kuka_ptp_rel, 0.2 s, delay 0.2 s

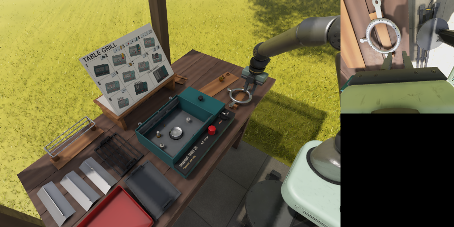R joints -13 25 -40 114 23 49 52, 466 -148 113, 0 2 -100, -100 3 0, 28. Torso joints 468. Base. Camera 258 635 775, 48 -46 -75, -74 -67 -7

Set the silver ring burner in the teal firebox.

PTP_REL {A1 1.50, A2 1.53, A3 1.02, A4 0.65, A5 1.41, A6 -2.36, A7 -1.78}
